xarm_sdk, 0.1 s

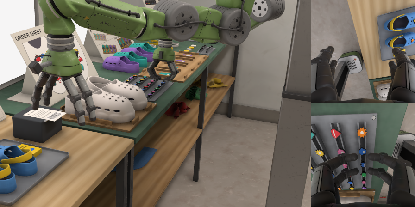R 452 -309 24, 0 14 -99, -100 2 0, 19, tips 18 -18 131, 18 17 131, -18 17 131, -18 -18 130. L 414 593 227, 0 0 -100, 97 -26 0, 126, tips 18 74 147, 18 -74 147, -18 -74 147, -18 74 147. Base. Camera -87 1448 626, 28 -89 -36, -95 -32 4
right.set_servo_cartesian([451.9, -308.6, 24.1, 179.8, 8.2, -91.2])
right.set_gripper_position(127)
right.move_thumb(18.4, -17.7, 130.7)
right.move_index(18.4, 17.1, 130.5)
right.move_middle(-18.4, 17.1, 130.5)
right.move_ring(-18.4, -17.8, 130.5)
left.set_servo_cartesian([414.0, 593.4, 227.3, 179.9, 0.3, 74.8])
left.set_gripper_position(850)
left.move_thumb(18.4, 74.0, 146.6)
left.move_index(18.4, -74.1, 146.5)
left.move_middle(-18.4, -74.1, 146.5)
left.move_ring(-18.4, 74.1, 146.5)
base.move(0.0, 0.0, 0.0)

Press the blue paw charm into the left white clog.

right.set_servo_cartesian([452.2, -308.7, 13.6, 180.2, 7.8, -90.7])
right.move_index(18.4, 17.4, 130.6)
right.move_middle(-18.4, 17.4, 130.6)
right.move_ring(-18.4, -17.4, 130.6)
left.set_servo_cartesian([414.1, 593.6, 227.2, 180.0, 0.3, 74.8])
base.move(-0.1, -0.1, 0.0)
